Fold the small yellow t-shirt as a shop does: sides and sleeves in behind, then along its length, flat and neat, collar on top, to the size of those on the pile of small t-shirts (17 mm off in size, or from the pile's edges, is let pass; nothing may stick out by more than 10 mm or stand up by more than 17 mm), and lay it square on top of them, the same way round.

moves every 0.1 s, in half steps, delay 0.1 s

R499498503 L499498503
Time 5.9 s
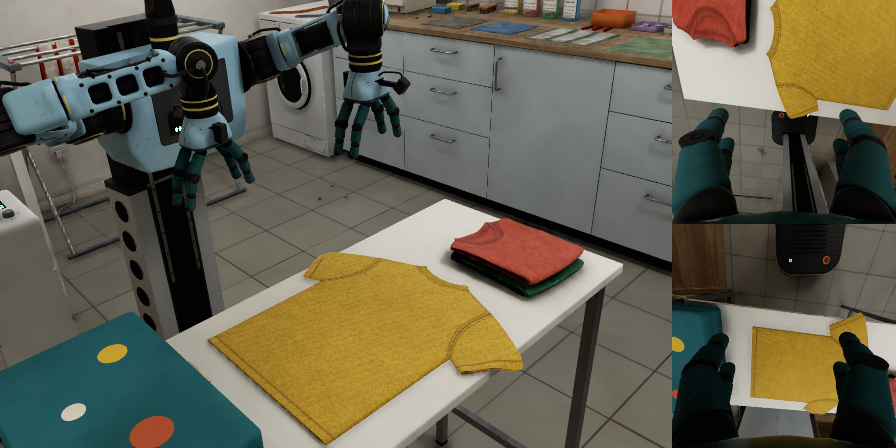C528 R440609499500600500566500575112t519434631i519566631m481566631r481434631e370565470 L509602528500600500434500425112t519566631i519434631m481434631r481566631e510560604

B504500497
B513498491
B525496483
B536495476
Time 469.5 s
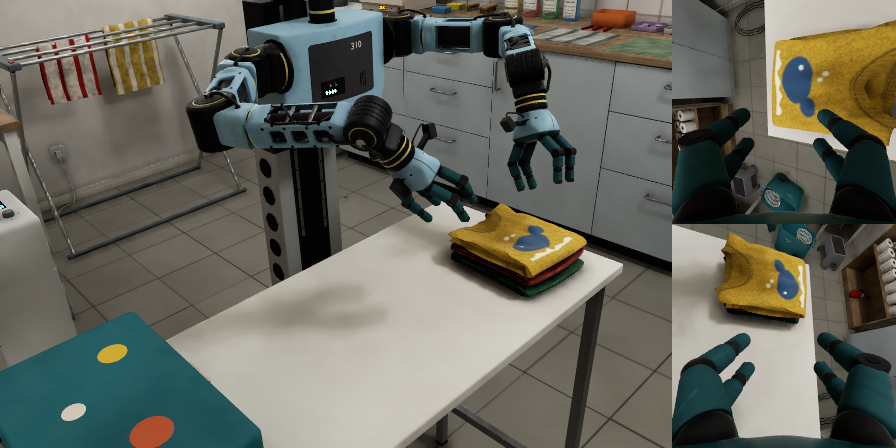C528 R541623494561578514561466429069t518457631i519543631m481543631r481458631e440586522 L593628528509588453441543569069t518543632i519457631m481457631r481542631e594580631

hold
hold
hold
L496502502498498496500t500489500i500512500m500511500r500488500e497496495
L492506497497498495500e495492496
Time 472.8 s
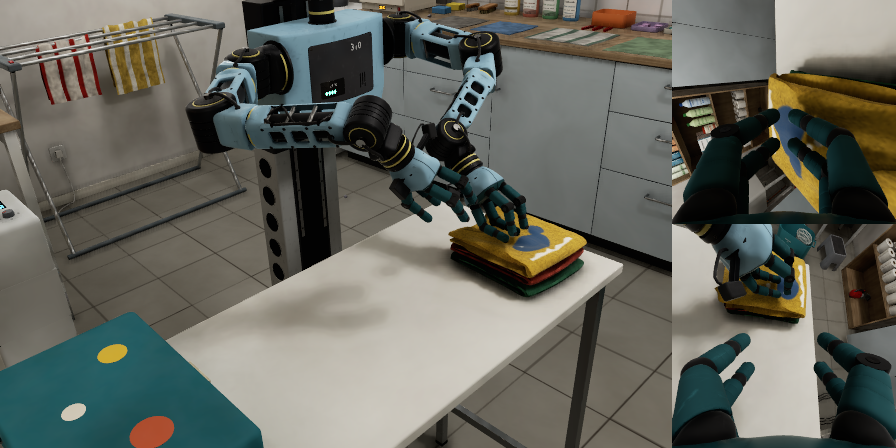C528 R541623494561578514561466429069t518457631i519543631m481543631r481458631e440587522 L576648514550564442458577549008t518512632i519488631m481488631r481512631e577588613

L498518501
L498514501
L496508500
L496506500
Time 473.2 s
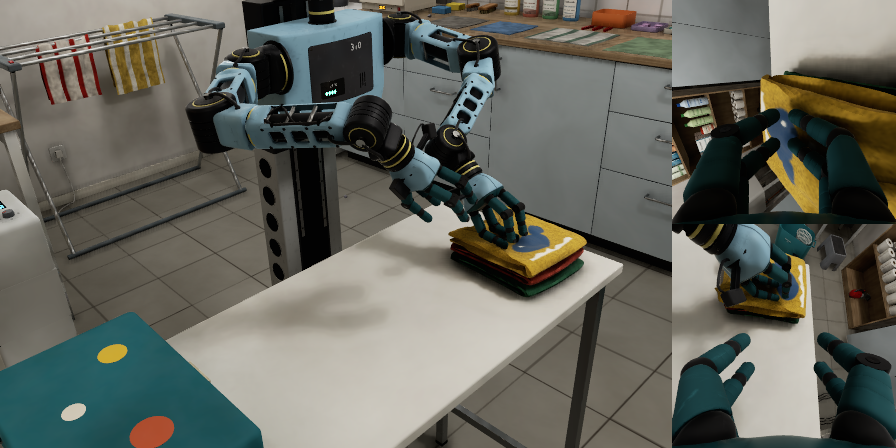C528 R541623494561578514561466429069t518457631i519543631m481543631r481458631e440587522 L575651513550564442458577549008t518512632i519488631m481488631r481512631e577590612

L495502498
L495500498
hold
hold
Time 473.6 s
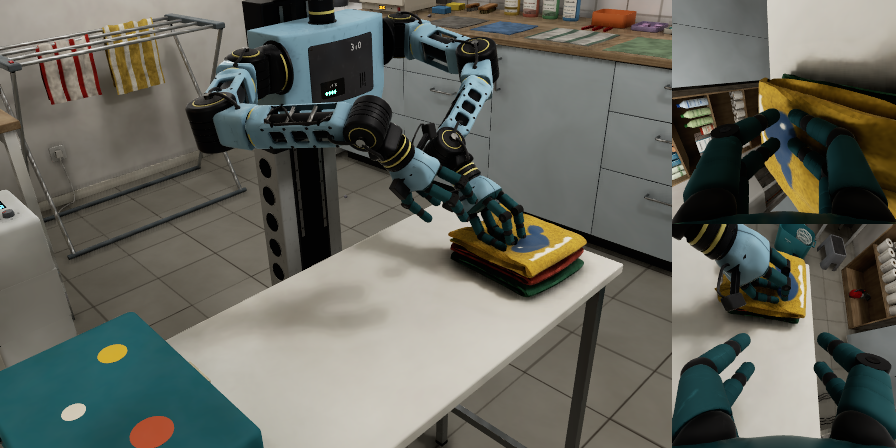C528 R541623494561578514561466429069t518457631i519543631m481543631r481458631e440587522 L574651513550564442458577549008t518512632i519488631m481488631r481512631e576590612

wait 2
L499494503t500511500i500489500m500489500r500511500
L499490503t500523500i500477500m500477500r500523500
L499482503t500529500i500471500m500470500r500529500e499488498
L500476504t500523499e502484499
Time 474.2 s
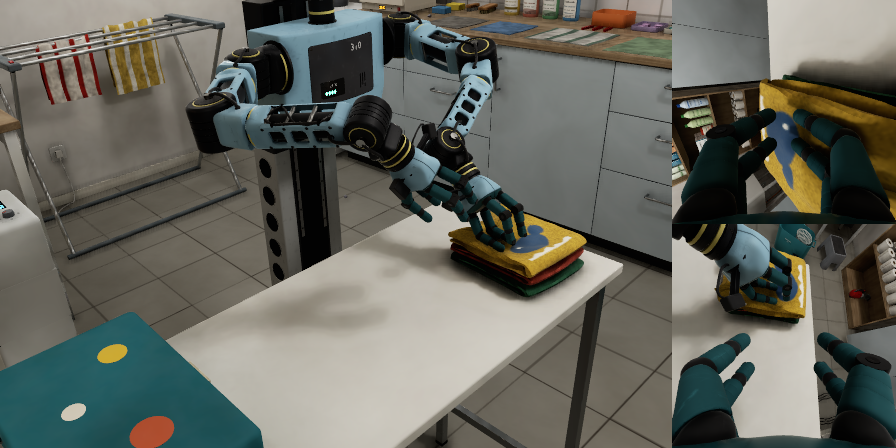C528 R541623494561578514561466429069t518457631i519543631m481543631r481458631e440587522 L574651513550564442458577549034t518526632i519475632m481476632r481524632e576589612

L500470504t501517498r500517499e502480499
L503466505t501513498i500494499r500513499
L506466508502500504500r500510499
L512470514504502507500r500504500
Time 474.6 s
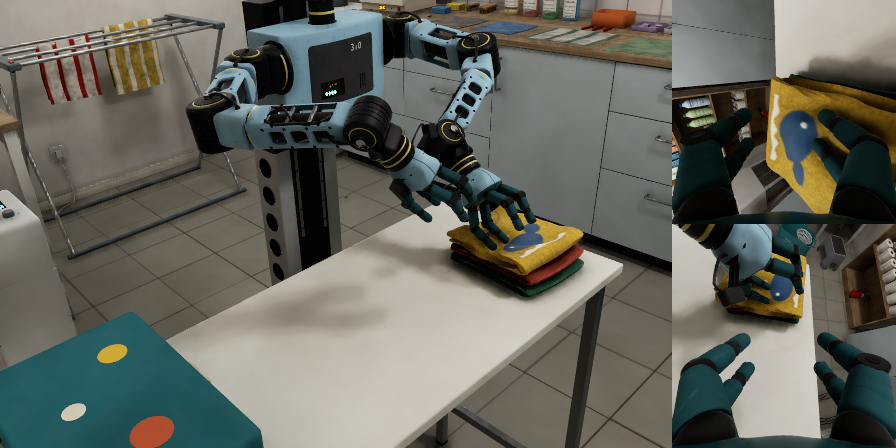C528 R541623494561578514561466429069t518457631i519543631m481543631r481458631e440587522 L574646513550564442458577549072t519546630i519458631m481458631r481544631e577586612

L519470520506504512500t500498501r500498500
L523470524508506516500t500491501i500509500m500508499r500490500
L527468527509506518500t500483501i500521498m500521498r500477499
L531464529510508520500t499498500i500502500m500501499r500498500
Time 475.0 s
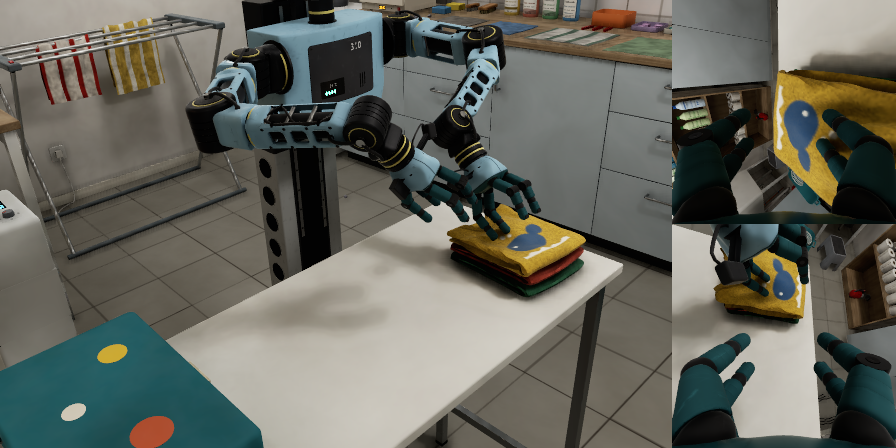C528 R541623494561578514561466429069t518457631i519543631m481543631r481458631e440587522 L577641516544570443454572552067t519543631i519461631m481460631r481542631e582583617

L534462532509508522500t500502500i500493500m500494500r500504500
L535462534510508524500
L535460534510508524500r500506500
L536460536512508523500t500501500
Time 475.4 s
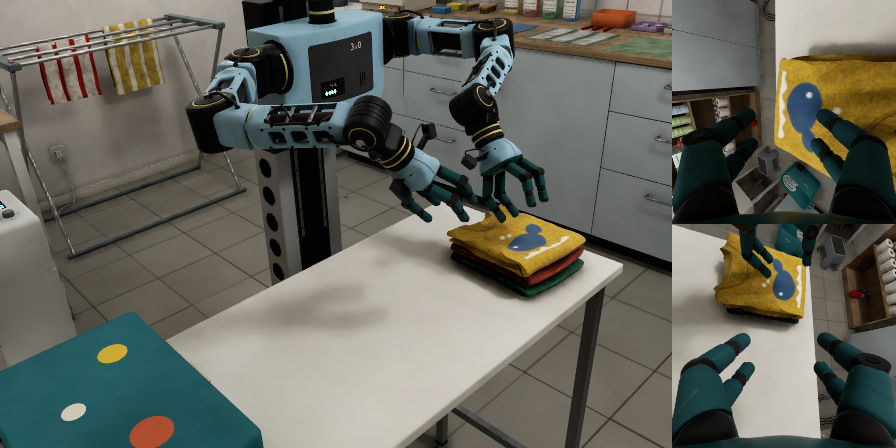C528 R541623494561578514561466429069t518457631i519543631m481543631r481458631e440587522 L582636520532577445448563558067t519542631i519459631m481459631r481541631e589580624

L535460534512508523500
L532460533512508523500m500499500e522486534
L532464531509508522500e518488527
L528468528508506521500
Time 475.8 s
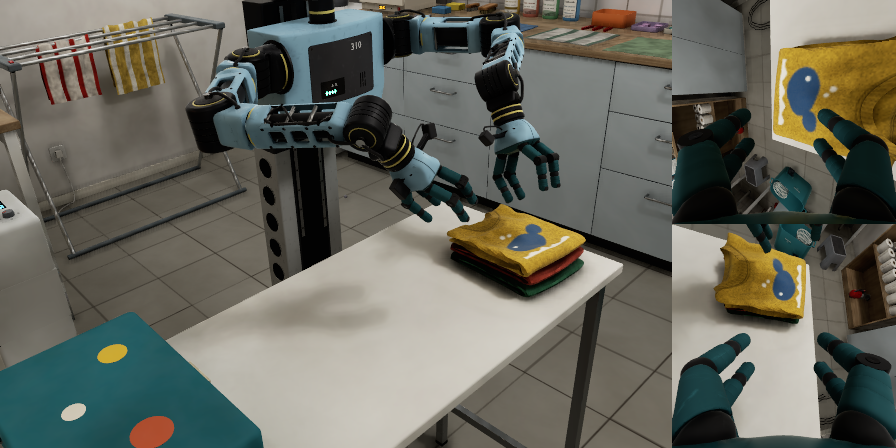C528 R541623494561578514561466429069t518457631i519543631m481543631r481458631e440587522 L587630526519584449444552564069t519543631i519458631m481458631r481543631e593578629

L526472525508506516500
L522476520507504514500
L514484515
L506492508503502505500
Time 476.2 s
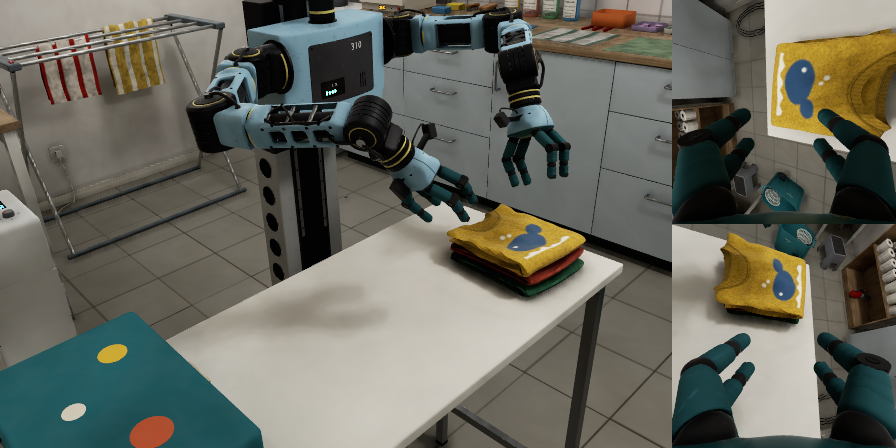C528 R541623494561578514561466429069t518457631i519543631m481543631r481458631e440587522 L591625529510587452441543568069t519543631i519458631m481458631r481543631e595577632

hold
hold
hold
R497498511t500494500i500506500m500506500r500494500 L499496516498500501500t500505500i500494500m500494500r500506500
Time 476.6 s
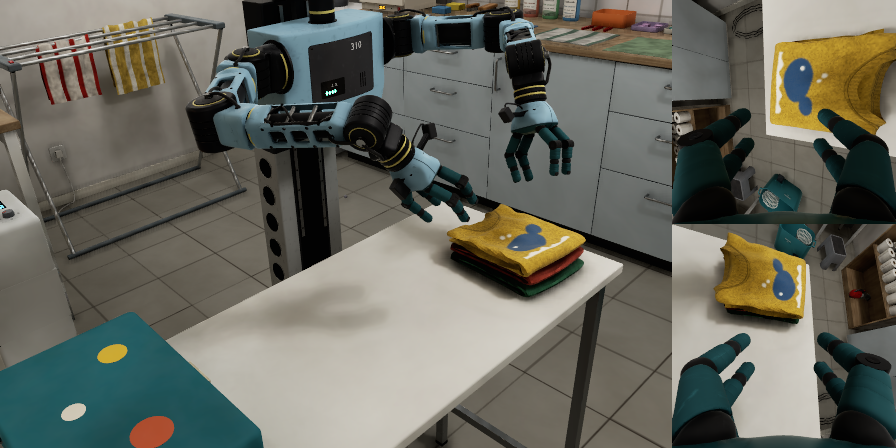C528 R541623494561578514561466429069t518457631i519543631m481543631r481458631e440587522 L592625530508588453441542569069t519543631i519458631m481458631r481543631e595577632

R492496520499500498500t500482500i500518500m500518500r500482500 L497496529496502502500t500517500i500482500m500482500r500518500
R488496529496500497500t500480500i500523500m500523500r500477500 L497494542493502504500t500520501i500477500m500477500r500523500
R484494535495500496500t500483500 L495494552493504504500t500516500
R482494539495500496500t500491499 L494492559491504505500t500509499
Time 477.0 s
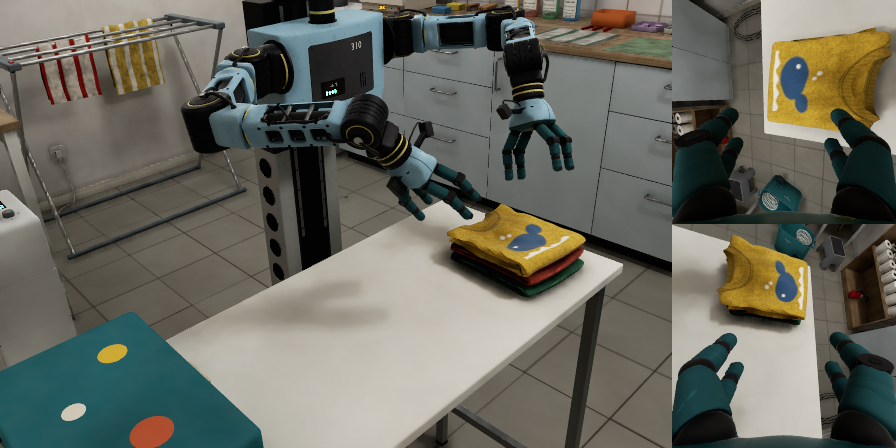C528 R539623497562577513560464429109t518437632i519563631m481563632r481437632e436587522 L591624535507587450441543568108t519562632i519438631m481438631r481563631e598578638

R481494541495500496500 L494492564492506506500
R480496544495498496500 L494492568490506507500
R479496547495498496500 L494492572490506507500
R475494548495500494500 L493492575490506507500e519502587
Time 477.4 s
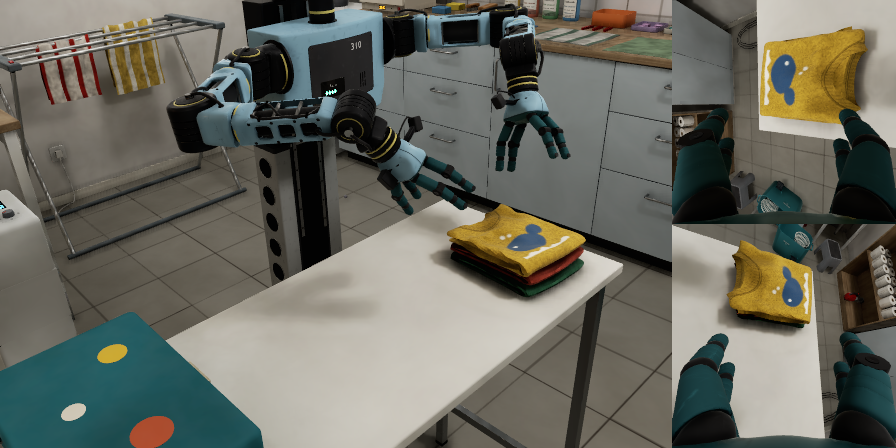C528 R536622503564576511560460430112t518434631i519566631m481566631r481434631e429587524 L590623545502584445442546567112t519565631i519434631m481434631r481566631e602579651

R476494550493500495500 L493492578490508507500
R476494550493500495500 L493492578490508507500
R476496550494498496500e462490513 L493490575490508507500
R477496548495498496500 L494492572490506507500
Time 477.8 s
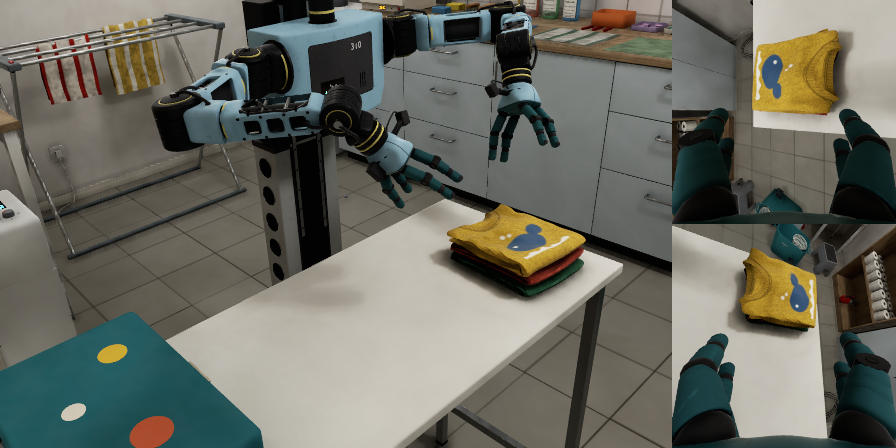C528 R532621511566574507558455432112t518434631i519566631m481566631r481434631e422586526 L589622557497580440443548567112t519566631i519434631m481434631r481566631e604580666

R478494545495498496500 L494492568490506507500
R479494542495500496500 L494494564492506506500
R482496539495500496500 L494494559494506505500
R483498533 L495494552494504505500
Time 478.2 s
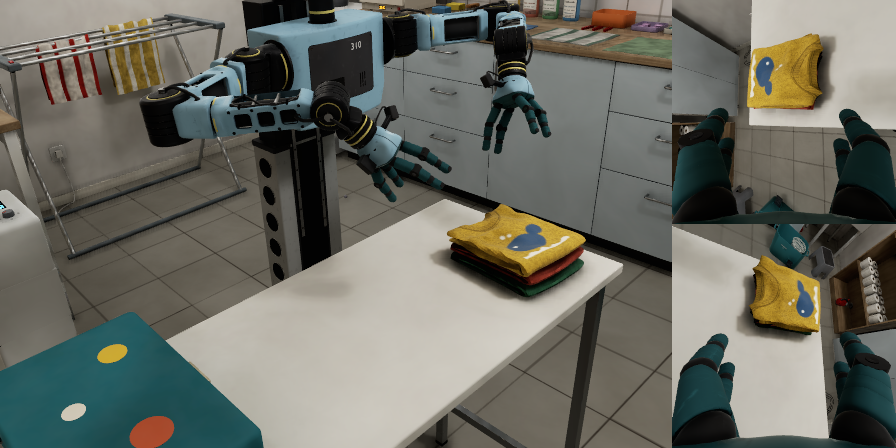C528 R529620518568573505557452433112t518434631i519566631m481566631r481434631e416585529 L588620568493577436443549566112t519566631i519434631m481434631r481566631e603581678

R487498527498498496500 L495494543496504505500
R491498518 L497496529
R495498512 L497498515498502501500
hold
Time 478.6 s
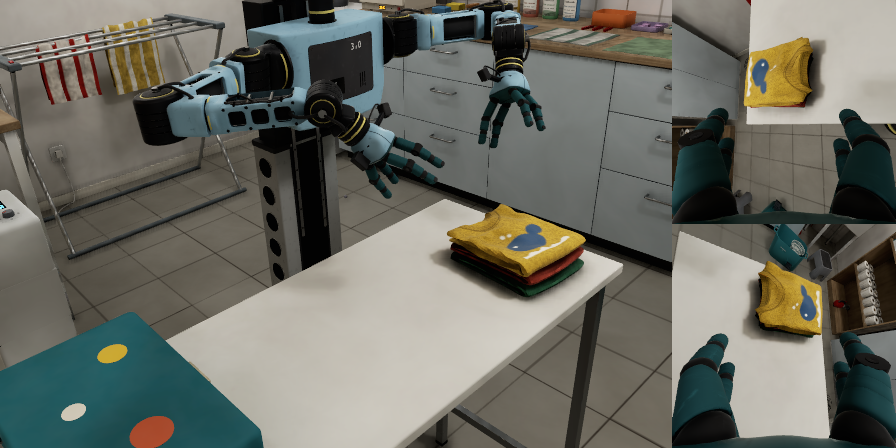C528 R527620521569572505556450434112t518434631i519566631m481566631r481434631e414585530 L587620573490575435443550566112t519566631i519434631m481434631r481566631e602582685

L499500503
R498498501
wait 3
R497500499
hold
hold
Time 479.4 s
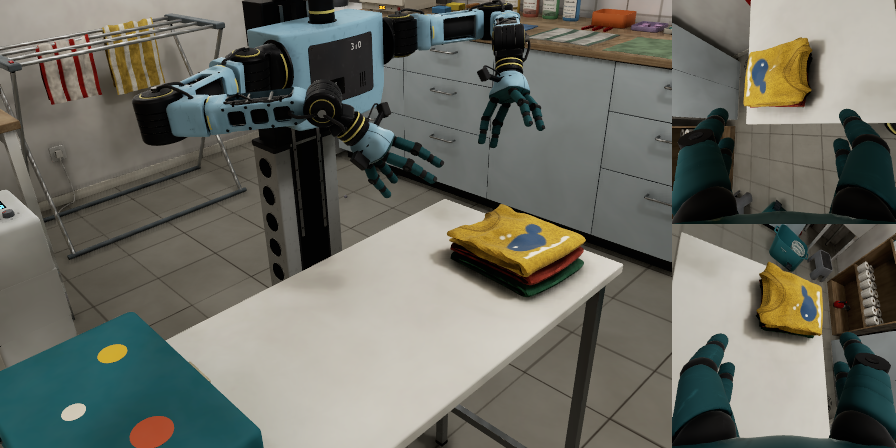C528 R527620521569572505557450434112t518434631i519566631m481566631r481434631e413585530 L587620573490575435444550566112t519566631i519434631m481434631r481566631e602582685

R498498501
R498498501
hold
hold
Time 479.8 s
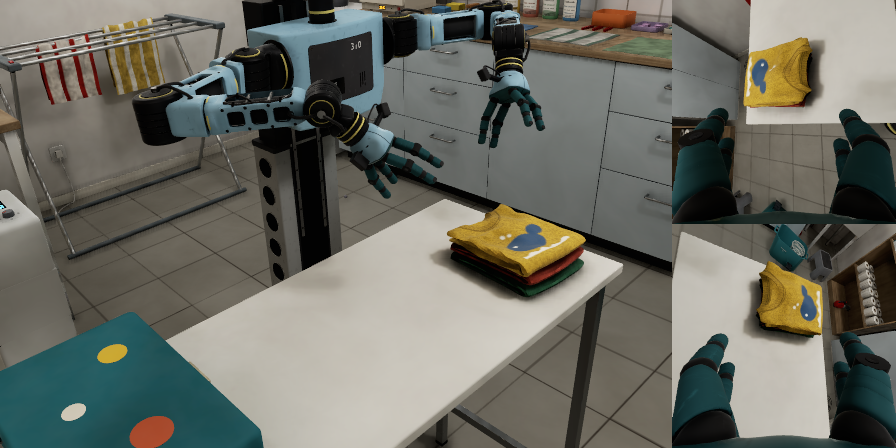C528 R527620521569572505557450434112t518434631i519566631m481566631r481434631e413585530 L587620573490575435444550566112t519566631i519434631m481434631r481566631e602582685

hold
hold
hold
hold
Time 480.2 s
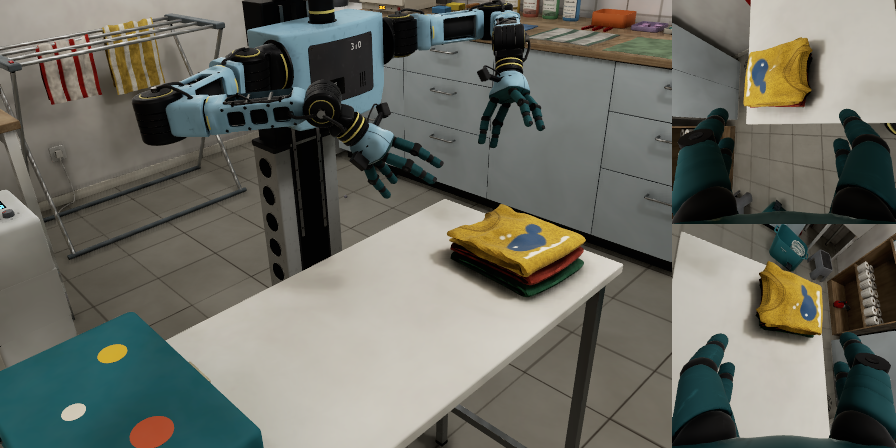C528 R527620521569572505557450434112t518434631i519566631m481566631r481434631e413585530 L587620573490575435444550566112t519566631i519434631m481434631r481566631e602582685

done
